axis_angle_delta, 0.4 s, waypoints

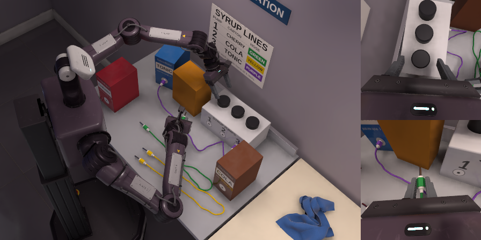R 501 20 93, 51 61 -61, 77 -64 0, 19. L 694 28 206, 23 -47 -85, -89 -45 0, 78. Base. Camera 20 -1035 1704, 24 53 -81, 93 -38 2

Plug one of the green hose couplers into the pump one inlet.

right position: 3.4 -4.6 -1.5; rotation: -0.05 0.03 -1.00 16.4; gripper: 0.0
left position: 0.6 -1.8 -2.1; rotation: 0.33 0.13 -0.93 3.6
